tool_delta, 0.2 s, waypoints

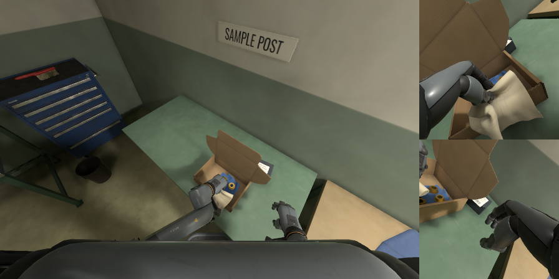R 286 679 113, 4 99 17, 30 -17 94, 36, tips 17 20 124, 26 73 125, 6 73 125, -15 73 121. L 58 731 246, 9 99 10, -65 14 -75, 0, tips 12 -37 124, 24 -51 125, 6 -54 126, -13 -48 121. Base. Head 0 52. Camera 835, 0 79 61, 100 0 0

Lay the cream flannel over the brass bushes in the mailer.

R500500500500500500501t500499500i500500500m500500500r500500500 L500495503501500500500t510463481i498520490m500514493r500500500 B500500500
